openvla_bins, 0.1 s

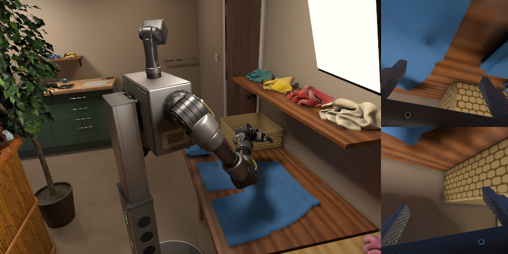R 411 78 1439, 64 25 73, -75 -1 66, 110. L 120 144 1504, 62 68 40, -17 -38 91, 110. Base. Camera 822, -6 -92 -40

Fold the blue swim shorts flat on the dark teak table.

130 144 119 131 140 147 255 128 128 128 128 128 128 255 128 128 128
